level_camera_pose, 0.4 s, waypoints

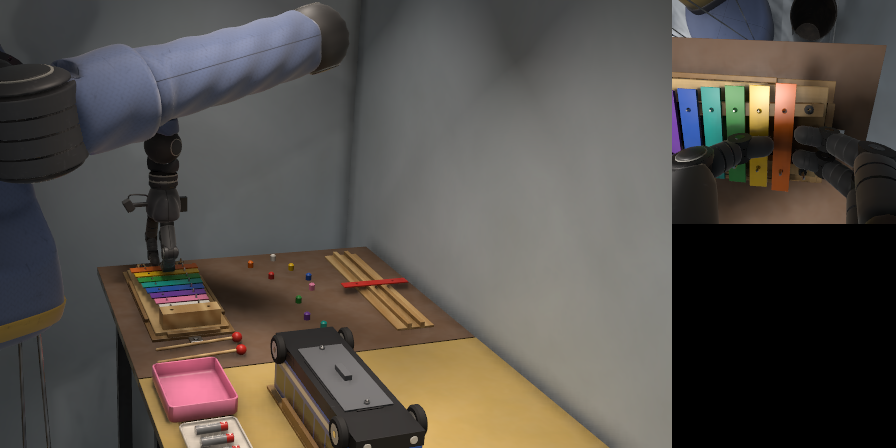R -328 686 1767, 2 100 -6, -36 6 93, 22, tips 0 -23 158, 15 21 161, -15 21 161. Base. Camera 719, 2 31 95, 100 -6 0
R418672692502600494464506593022t500500500i500500500m500500500 B500500500

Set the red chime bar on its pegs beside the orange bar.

R426664692502600494464506593025t500499501i500502500m500502500
